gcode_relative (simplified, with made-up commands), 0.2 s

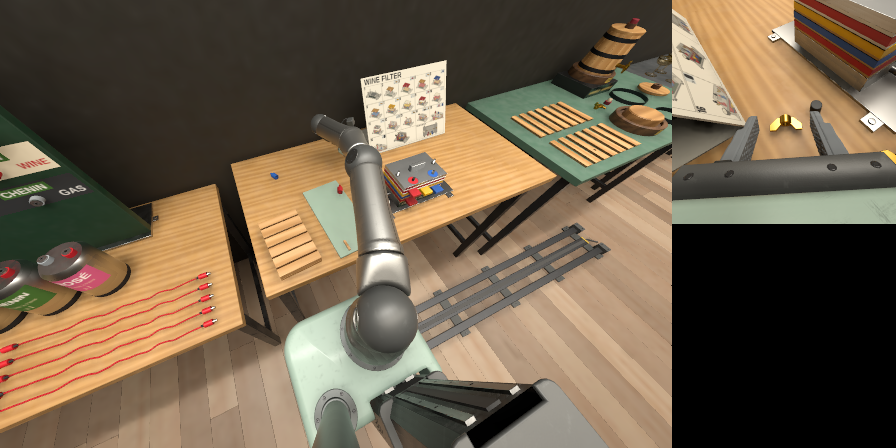R 650 -310 50, -42 -71 -56, -86 51 0, 59. Base. Camera -2 121 678, 51 -23 -83, -41 -91 0

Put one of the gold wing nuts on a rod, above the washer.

G4 P0
